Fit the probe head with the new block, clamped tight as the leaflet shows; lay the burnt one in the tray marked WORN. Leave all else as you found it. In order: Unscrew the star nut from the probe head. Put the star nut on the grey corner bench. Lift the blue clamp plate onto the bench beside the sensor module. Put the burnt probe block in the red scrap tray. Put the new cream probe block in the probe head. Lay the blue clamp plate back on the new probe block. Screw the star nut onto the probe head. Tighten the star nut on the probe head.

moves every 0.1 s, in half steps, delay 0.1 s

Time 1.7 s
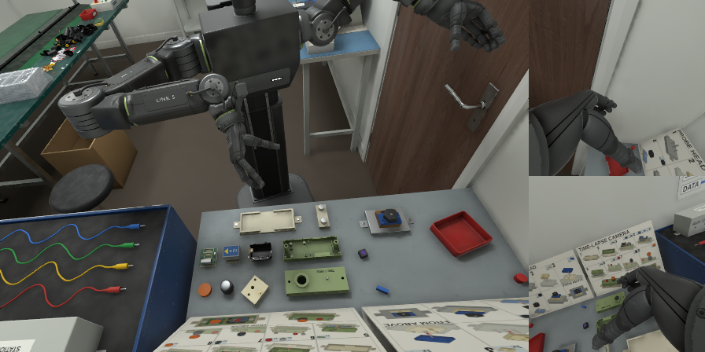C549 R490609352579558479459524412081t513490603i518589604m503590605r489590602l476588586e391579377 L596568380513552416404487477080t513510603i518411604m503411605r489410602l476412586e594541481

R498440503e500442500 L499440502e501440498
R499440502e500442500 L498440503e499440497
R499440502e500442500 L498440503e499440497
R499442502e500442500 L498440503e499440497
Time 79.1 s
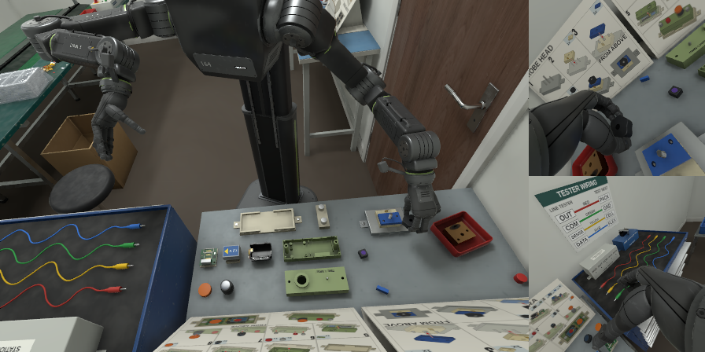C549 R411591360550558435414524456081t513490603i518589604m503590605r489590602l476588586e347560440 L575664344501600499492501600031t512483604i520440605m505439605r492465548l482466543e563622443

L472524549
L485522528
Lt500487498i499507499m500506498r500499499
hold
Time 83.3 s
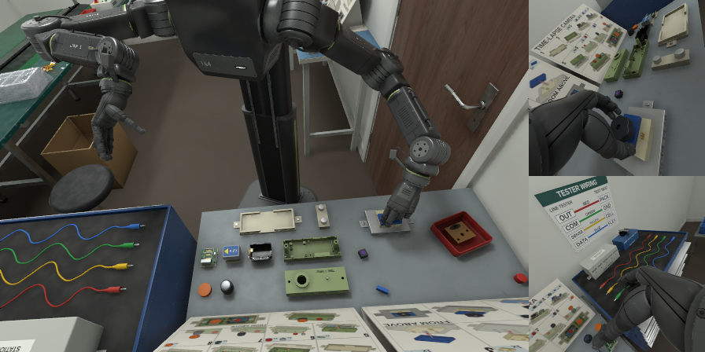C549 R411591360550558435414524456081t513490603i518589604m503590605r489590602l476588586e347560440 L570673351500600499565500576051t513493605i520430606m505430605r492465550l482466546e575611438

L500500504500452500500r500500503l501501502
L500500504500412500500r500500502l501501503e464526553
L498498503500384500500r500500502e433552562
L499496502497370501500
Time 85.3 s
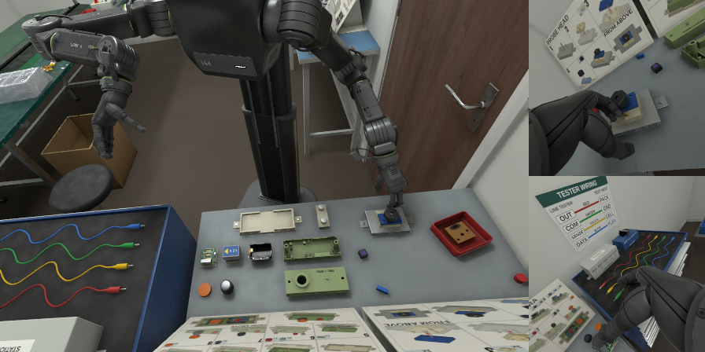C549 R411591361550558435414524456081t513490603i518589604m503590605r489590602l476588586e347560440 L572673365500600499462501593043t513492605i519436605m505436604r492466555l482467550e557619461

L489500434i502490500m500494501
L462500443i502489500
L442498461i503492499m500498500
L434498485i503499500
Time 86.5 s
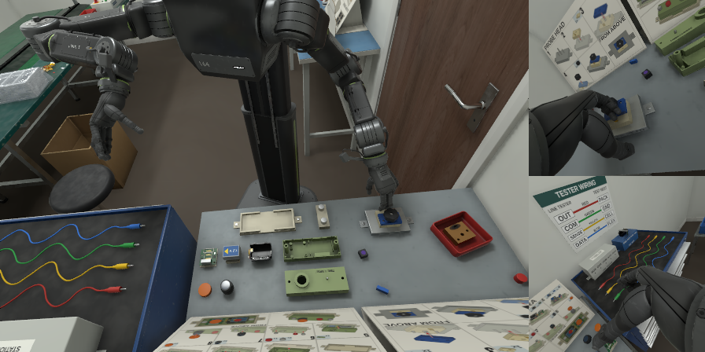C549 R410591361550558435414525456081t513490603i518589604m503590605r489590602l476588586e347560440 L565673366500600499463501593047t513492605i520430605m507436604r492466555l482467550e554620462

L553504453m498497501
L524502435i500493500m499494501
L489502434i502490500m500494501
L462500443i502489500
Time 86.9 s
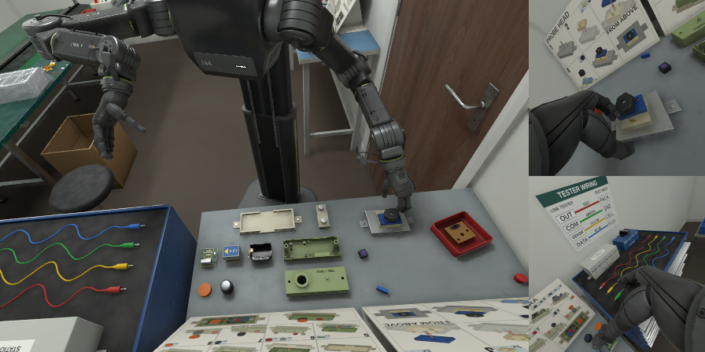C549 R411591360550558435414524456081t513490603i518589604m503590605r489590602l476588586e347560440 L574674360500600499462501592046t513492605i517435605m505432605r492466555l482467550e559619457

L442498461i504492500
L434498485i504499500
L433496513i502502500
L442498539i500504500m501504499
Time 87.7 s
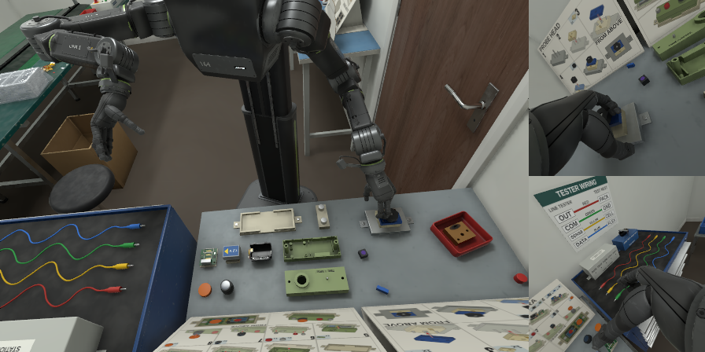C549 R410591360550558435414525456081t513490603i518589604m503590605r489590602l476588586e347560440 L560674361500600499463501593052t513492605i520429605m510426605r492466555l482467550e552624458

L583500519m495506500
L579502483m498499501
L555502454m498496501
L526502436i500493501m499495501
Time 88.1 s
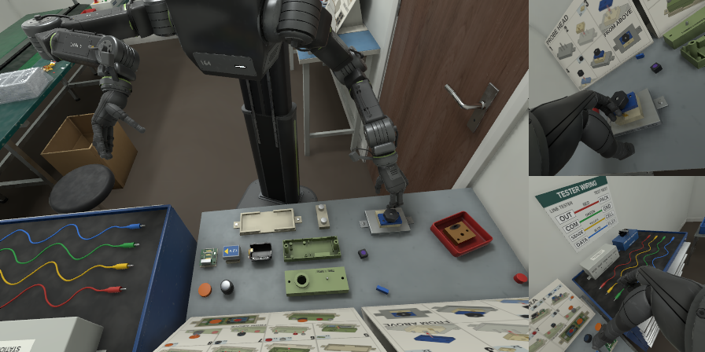C549 R411591361550558435414524456081t513490603i518589604m503590605r489590602l476588586e347560440 L573673364500600499462501593044t513492605i519437605m505435604r492466555l482467550e558618460

L489502434i501491501m500495501
L469500443i502490501
L468498454i503492500
L482494468m500499500
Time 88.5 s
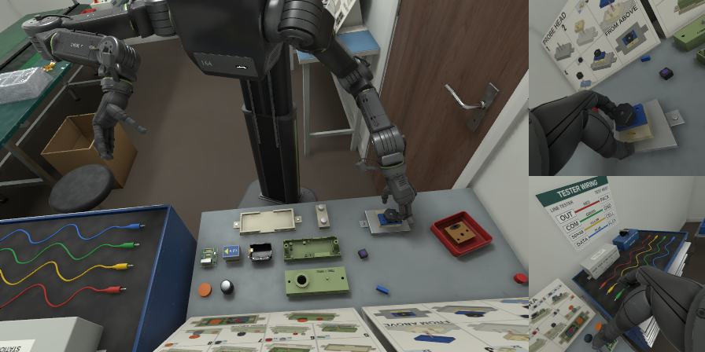C549 R411591360549558435414524456081t513490603i518589604m503590605r489590602l476588586e347560440 L572674355500600499462501592052t513492605i518425606m505430605r492466555l482467550e559621453

L494494482i501502500
Li500504500
L503498499500500500500
hold
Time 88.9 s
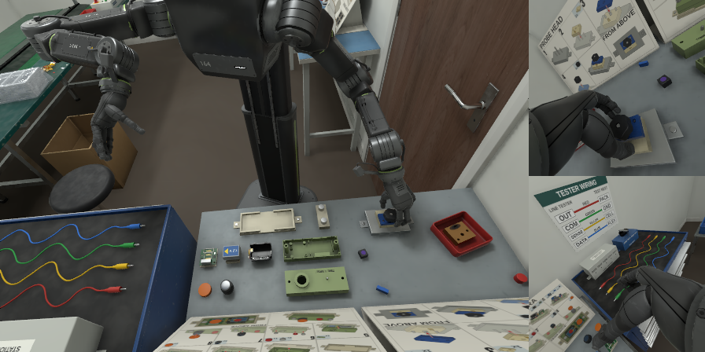C549 R410591360550558435414524456081t513490603i518589604m503590605r489590602l476588586e347560440 L570673352500600499462501593051t513492605i520428606m505429605r492466555l482467550e559623449

hold
hold
L495500508
L489502517
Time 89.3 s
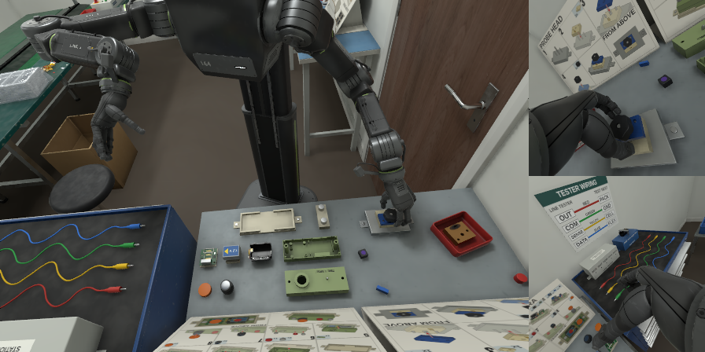C549 R411591360550558435414524456081t513490603i518589604m503590605r489590602l476588586e347560440 L570673352500600499462501593050t513492605i520429606m505429605r492466555l482467550e559623449

L473502516e490502513
L457502513
L445500520
L441500534
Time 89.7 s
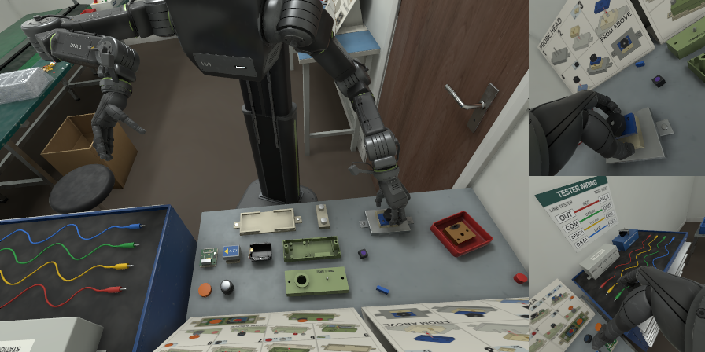C549 R411591360549558435414524456081t513490603i518589604m503590605r489590602l476588586e347560440 L566674354500600499462501593053t513492605i520429606m505424606r492466555l482467550e558623451

L461498556m501508500
L490498572502500501500m500511499
L527498571m499513499
L558500555m497512499
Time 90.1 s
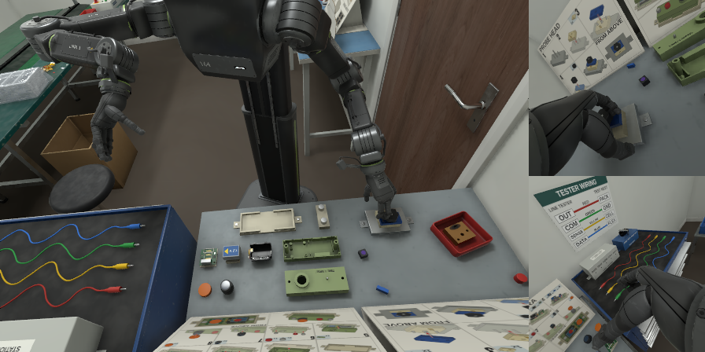C549 R410591360550558435414525456081t513490603i518589604m503590605r489590602l476588586e347560440 L560674361500600499463501593052t513492605i520429606m509425605r492466555l482467550e554623457

L577502524m496508499
L579506490m498502500
L558502456m499497501
L531502439m500494501
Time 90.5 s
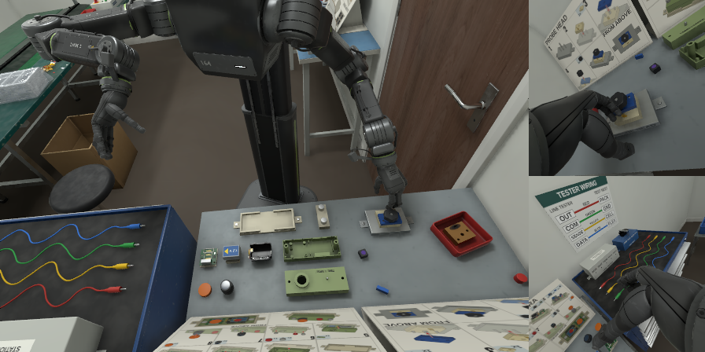C549 R411591361550558435414524456081t513490603i518589604m503590605r489590602l476588586e347560440 L571673365500600499463500593044t513492605i520435605m505436604r492466555l482467550e558618461

L499502433i501491500
L474502436i502487500
L469500448i504488500
L477498462i505495499m500499500
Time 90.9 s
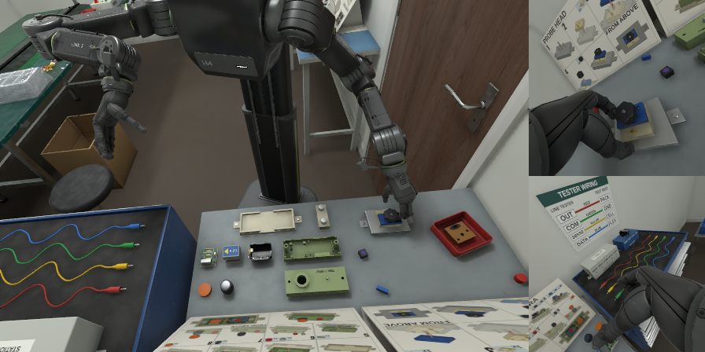C549 R412591360549558435414524456081t513490603i518589604m503590605r489590602l476588586e347560440 L572674356499600500462500592051t513492605i517427605m505430605r492466555l482467550e561620453

L489494479i502500500
Li500503500
L503498499i499504501
hold
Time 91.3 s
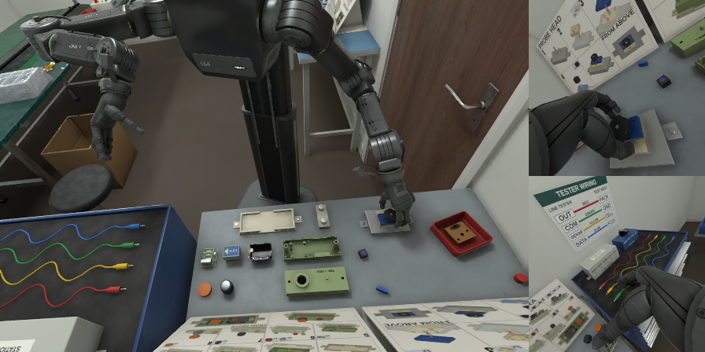C549 R410591360550558435414524456081t513490603i518589604m503590605r489590602l476588586e347560440 L570673352500600500462500593051t513492605i520427605m505429605r492466555l482467550e561622449

Li500502500
hold
Lt500497500i500502500m500503500
Lt500492500i500507500m500508500
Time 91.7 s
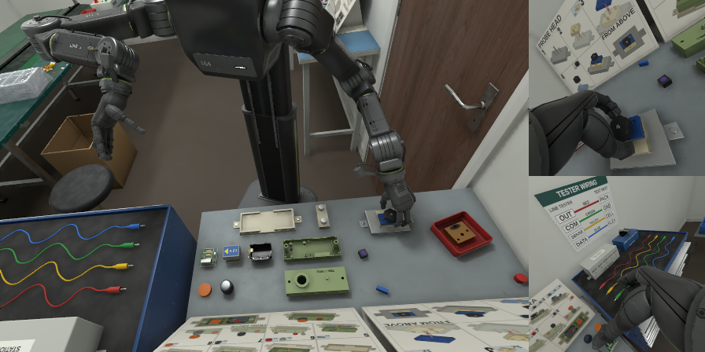C549 R411591360550558435414524456081t513490603i518589604m503590605r489590602l476588586e347560440 L570674352500600500462500593050t513492605i520429605m505429605r492466555l482467550e561622448

Lt500488500i500512500m500512500
Lt500489500i500512500m500512500
Lt500489500i500512500m500511500
Lt500494499i499503499m500503499
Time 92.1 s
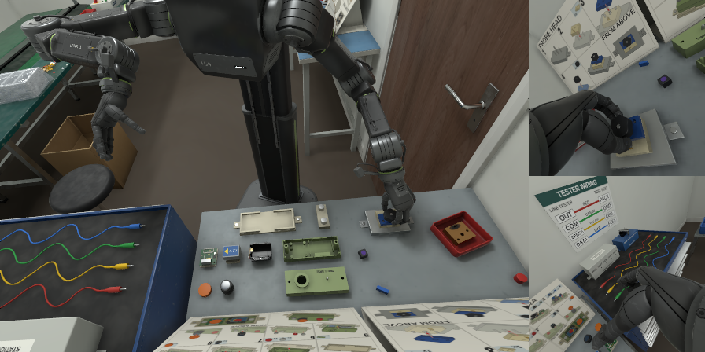C549 R411591360550558435414524456081t513490603i518589604m503590605r489590602l476588586e347560440 L570674352500600500462500593033t513484605i520438606m505438606r492466555l482467550e561622448

Lt502480494i498509497m500509496r500500498l500500498
Lt504467487i498515495m499515493
L500498504500504500500t504465486i498517495m499517493r500500497l501500498
L499498502500528500500t505464485i498520494m499519492l501499498
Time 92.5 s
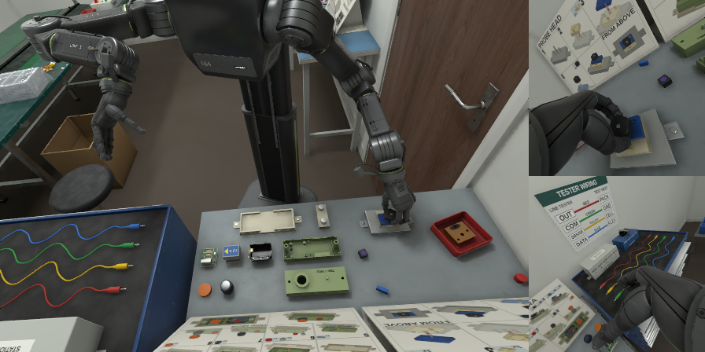C549 R411591360550558435414524456081t513490603i518589604m503590605r489590602l476588586e347560440 L570674352500600500462500593030t512482604i520439605m505439605r492466554l482467548e561622448

L499498502500556500500r500500498
L499498502500578500500r500500498l500500498e603398482
L499498502500588500500r500500498l500500498e607388468
L499498502500592500500e586402460
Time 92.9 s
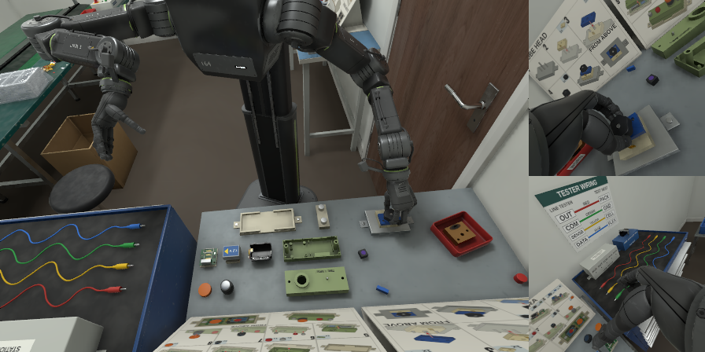C549 R411591360550558435414524456081t513490603i518589604m503590605r489590602l476588586e347560440 L570674352500600500490500599030t514482604i520439605m504440605r492466551l483467546e569615448

L499498502500592500500t502465485r500500498l500500498e556436460
L499498502499592502500e531468458
L498496503499594502500
L498496503499596502500t500465485i498521494m501518493r500499498l500499499
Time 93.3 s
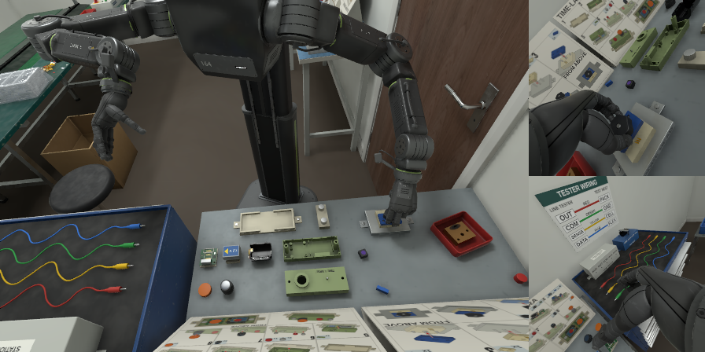C549 R411591360550558435414524456081t513490603i518589604m503590605r489590602l476588586e347560440 L571674352501600501538499593029t515482604i520439605m504440605r492466549l482467544e580603442

L496496502499596502500
L496496502499596502500
L495496504499594502500t496466485r499499499l500499499
L495496504499578502500
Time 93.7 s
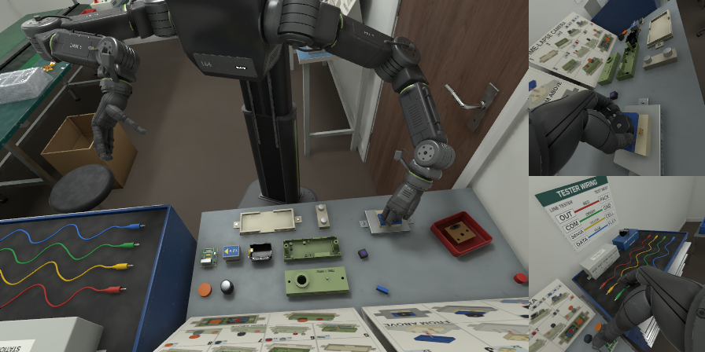C549 R411591360549558435414524456081t513490603i518589604m503590605r489590602l476588586e347560440 L571674351501600500577499563028t519481604i520439605m504441605r492465548l482466543e582602433

L496496507499560502500t492465485
L496496507499546502500e508488458
L496496507500538500500t489465485m501515494r500499500
L496496507500536500500
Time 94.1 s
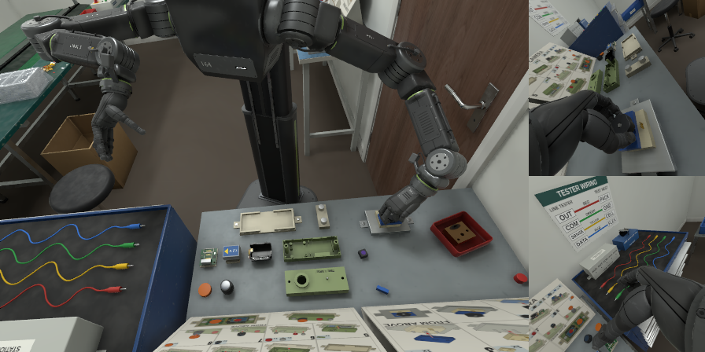C549 R411591360549558435414524456081t513490603i518589604m503590605r489590602l476588586e347560440 L571674351500600499593500536028t521481604i520439605m503442605r491464547l482465543e582602425

L497496508500534500500
L498496503500492500500t487465485
L498498503500482500500
hold
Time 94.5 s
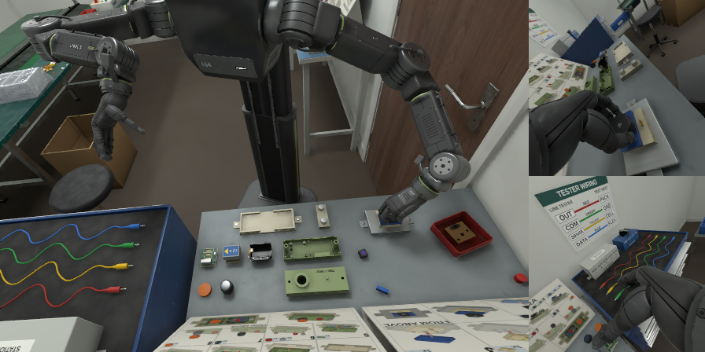C549 R411591360549558435414524456081t513490603i518589604m503590605r489590602l476588586e347560440 L571674351500600499596500529028t520481604i520439606m503443605r491464547l482465543e583601422

Lt487465484
hold
Lt493481495i499511498m501509497
Lt502500500i499500500m500501500
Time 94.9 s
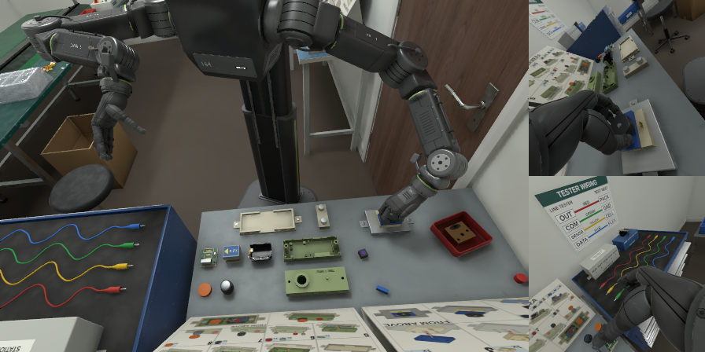C549 R411591360550558435414524456081t513490603i518589604m503590605r489590602l476588586e347560440 L571674351500600499594500535029t516482604i520439606m503442605r491464547l482465543e583601424

L498500503t502501500i500499500m500499500
Lt501501500i500498500m500498500
Lt499501500i500498500m500497500
Lt499501500i500497500m500497500
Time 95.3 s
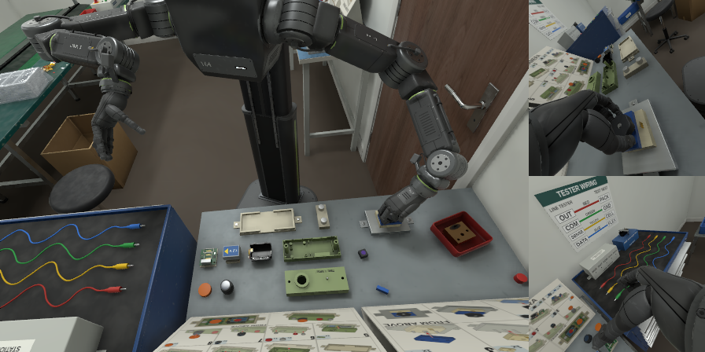C549 R411591360549558435414524456081t513490603i518589604m503590605r489590602l476588586e347560440 L570674351500600499594500534033t519485605i520437606m502440605r491464547l482465543e583601424

Lt497508500i500493500m501491500r500502502l500501503
Lt496512500i500488500m502486500r500501503
L499490502t496515500i500484500m502483500r500502506l500502505
L499478502t497512500m502487500l500501503
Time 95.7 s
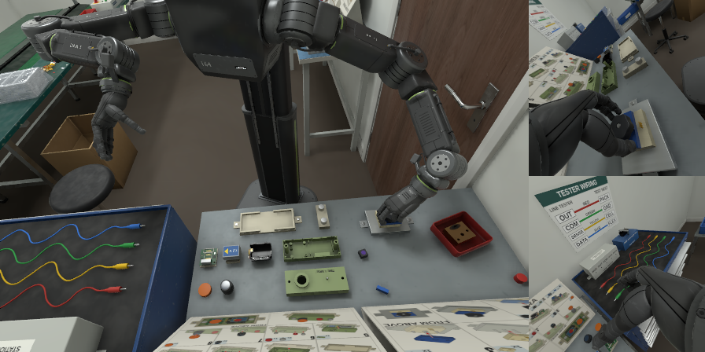C549 R411591360549558435414524456081t513490603i518589604m503590605r489590602l476588586e347560440 L570674351500600499594500534057t515495605i520425606m504426606r491465550l482466546e583601424

L496456502i500494500r500500503l500500503
L493436503500498500500r500500502l501500501
L476418504500494500500t499500500i500501500r500500502l501500501
L451410507500486500500l501500501e505486541
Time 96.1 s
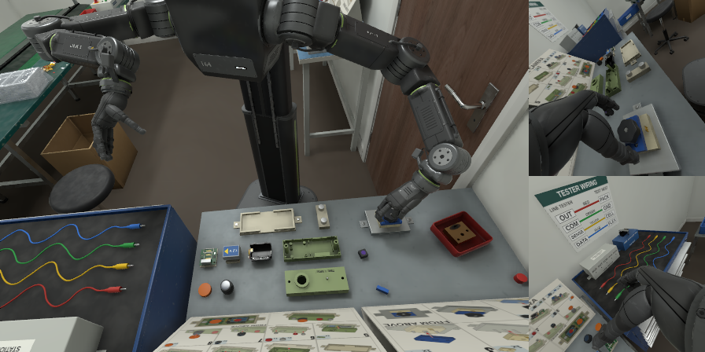C549 R411591360550558435414524456081t513490603i518589604m503590605r489590602l476588586e347560440 L570668351500600499594500534071t513503605i520419606m505419606r492466554l482467548e584599425

L429410508500480500500l500500501e500494545
L418418507500476500500l500500501e490512546
L423432506500476500500e487520536
L437446506499480502500
